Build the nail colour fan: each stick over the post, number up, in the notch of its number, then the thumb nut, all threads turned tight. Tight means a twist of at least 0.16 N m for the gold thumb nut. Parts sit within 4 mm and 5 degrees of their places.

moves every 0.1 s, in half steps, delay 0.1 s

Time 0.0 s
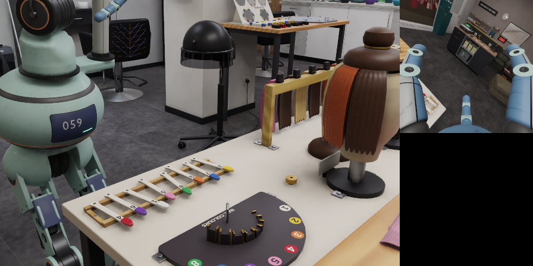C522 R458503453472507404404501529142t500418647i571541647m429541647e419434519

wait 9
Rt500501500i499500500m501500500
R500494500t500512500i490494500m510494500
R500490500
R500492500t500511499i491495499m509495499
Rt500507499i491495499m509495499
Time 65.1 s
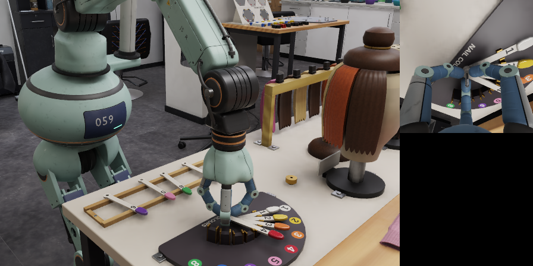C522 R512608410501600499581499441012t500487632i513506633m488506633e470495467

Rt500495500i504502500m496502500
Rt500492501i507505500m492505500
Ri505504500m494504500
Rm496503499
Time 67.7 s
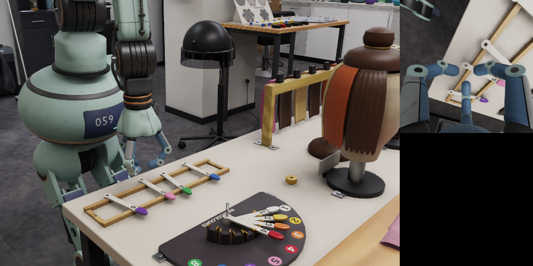C522 R466604451500600500570500428028t500478632i519511633m481511632e453461480

R500500500
hold
R500506500
R500518500
R501526498
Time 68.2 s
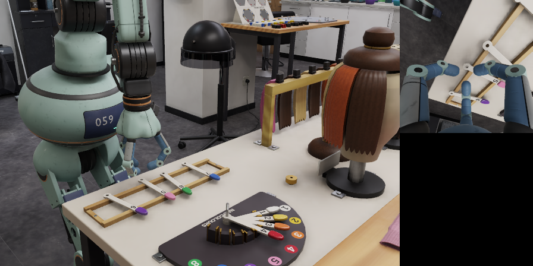C522 R466605451500600500570500428028t500478632i519511633m481511632e453461479

R500528500
R500524500
R500518500
R500510500
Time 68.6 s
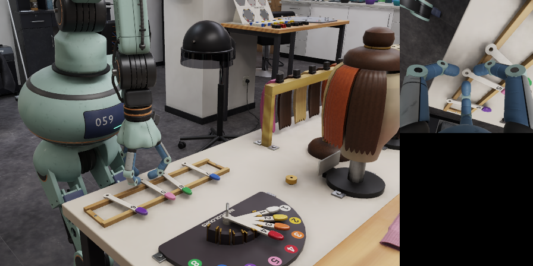C522 R466610451500600500570500428028t500478632i519511633m481511632e455465476

hold
hold
Rt500505500i495498500m504498500
hold
Rt500505500i495498500m504498500
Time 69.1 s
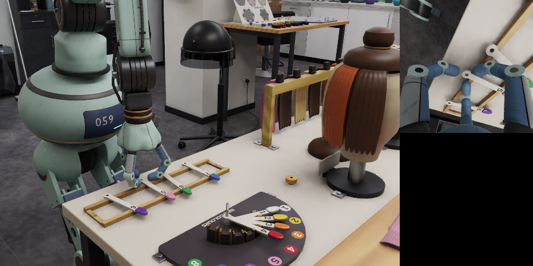C522 R466611451500600500570500428024t500480632i517510633m482510633e455466475

Rt500504500i495497500m504498500
Rt500503500i495497500m504498500
Rt500503500m504498500
Rt500504500i495497499m504498500
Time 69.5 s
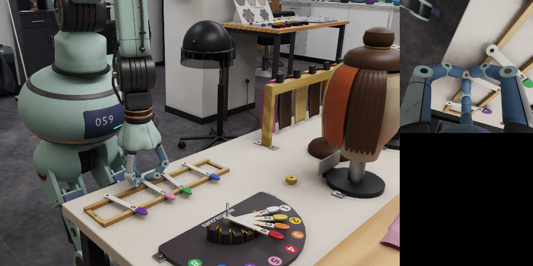C522 R466611451500600500570500428014t500485632i512507633m486508633e455466475

Rt500504500i499500499m500500499
Rt500500499i498499498m502499498
Rt500501498i495498497m505498497
Rt500502497i494496496m506497496
